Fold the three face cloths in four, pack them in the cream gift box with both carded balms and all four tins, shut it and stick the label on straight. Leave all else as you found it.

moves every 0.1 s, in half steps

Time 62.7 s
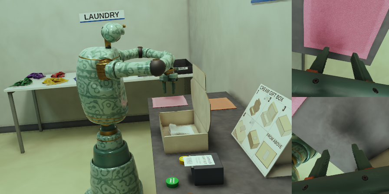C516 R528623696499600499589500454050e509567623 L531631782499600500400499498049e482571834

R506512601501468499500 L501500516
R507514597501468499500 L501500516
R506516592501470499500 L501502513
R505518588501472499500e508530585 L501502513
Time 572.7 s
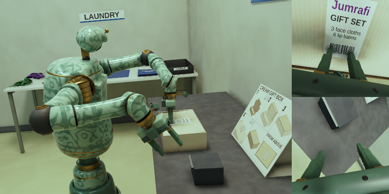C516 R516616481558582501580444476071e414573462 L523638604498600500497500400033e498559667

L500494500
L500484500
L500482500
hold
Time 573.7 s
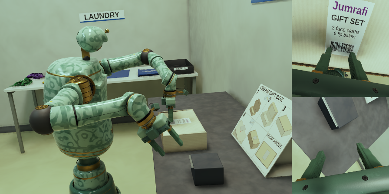C516 R516616481557582501580445476071e414573462 L523634604498600500498500400053e497557668

L503420503502492496530
L501412504501496499526
L502408509500498500500
L504410513500500500511
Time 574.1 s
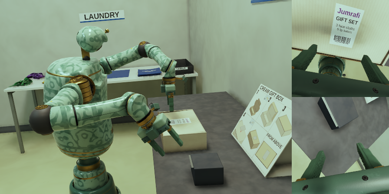C516 R516616481558582501580444476071e414573462 L524616605500600500502500400099e494546669

L501420516500500500500
L499432514
L498460510
hold
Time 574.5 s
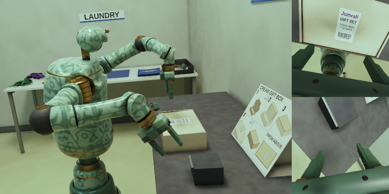C516 R516616481558582501580444476071e414573462 L524602607500600500502500400110e491538671

hold
hold
hold
L497500530500508500500
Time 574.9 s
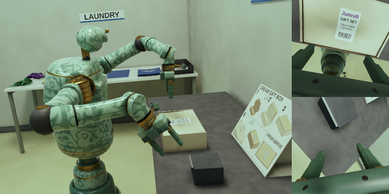C516 R516616481557582501580445476071e414573462 L524602608500600500501500400110e491538671

L496500561500516500500
L493498578500522500500
L489498583500524500500
L488500587500524500500
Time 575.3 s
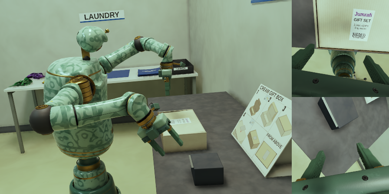C516 R516616481558582502580444476071e414573462 L523602625500600500485500401110e488540685

L486500591500526500500
L485500598500528500500
L483500605500530500500
L480500608500532500500
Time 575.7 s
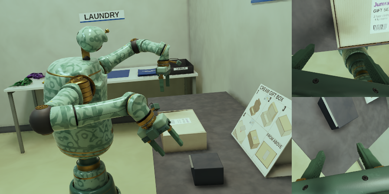C516 R516616481558582502580444476071e414573462 L519602645501600499465499406110e480544704

L480500608501532501500
L479504607503532500500
L476508604503532500500
L475510597500530500500
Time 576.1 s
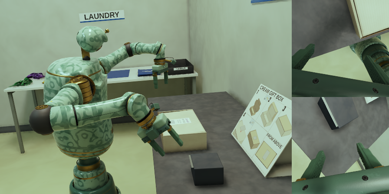C516 R516616481558582502580444476071e414573462 L515603668501600500444500417110e468551720

L474510589500528500500
L474512581501526501500
L477512575501524501500
L479512568500522500500
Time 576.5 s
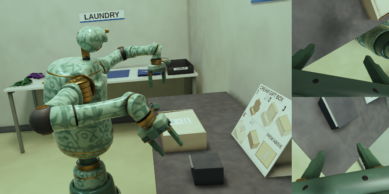C516 R516616481558582502580444476071e414573462 L510606685500600499430500429110e456558730

L479510560501520499500
L486506538503512500500
L495502513501504501500
hold
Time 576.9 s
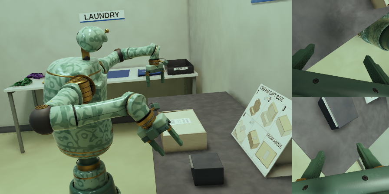C516 R516616481558582501580444476071e414573462 L508607691500600500424500434110e449561733

hold
hold
hold
hold
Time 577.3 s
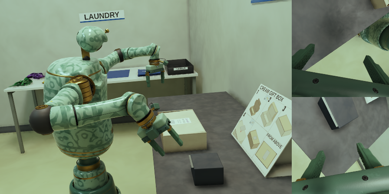C516 R516616481558582501580444476071e414573462 L508607691500600500425500434110e450561733

hold
hold
hold
hold
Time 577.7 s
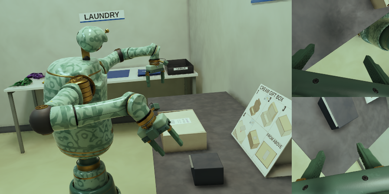C516 R516616481557582501580444476071e414573462 L508607691500600500425500434110e450561733

hold
hold
hold
hold
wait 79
done
